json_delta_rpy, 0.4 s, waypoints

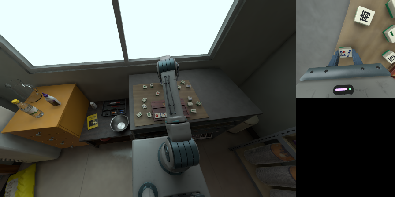R 714 -79 34, 0 0 -100, -89 -45 0, 39. Base. Camera -2 142 734, 61 -7 -79, -11 -99 0

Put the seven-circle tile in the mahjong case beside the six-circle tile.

{"arm": {"position": {"x": -2.1, "y": 0.1, "z": 25.1}, "rotation": {"roll": 0.0, "pitch": -0.2, "yaw": 0.0}, "grip": 0.26}}
